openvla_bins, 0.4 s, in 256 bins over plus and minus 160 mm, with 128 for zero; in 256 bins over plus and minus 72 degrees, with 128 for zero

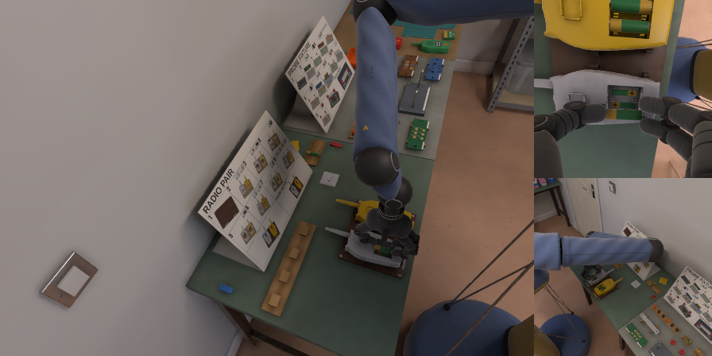R 335 195 957, 18 62 76, 90 22 -39, 40, tips 0 -32 159, 15 28 159, -15 33 160. Base. Camera 979, -15 -61 -78

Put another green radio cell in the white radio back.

129 133 132 130 129 130 42 128 128 128 128 128 128 128 128 128 128 128 128
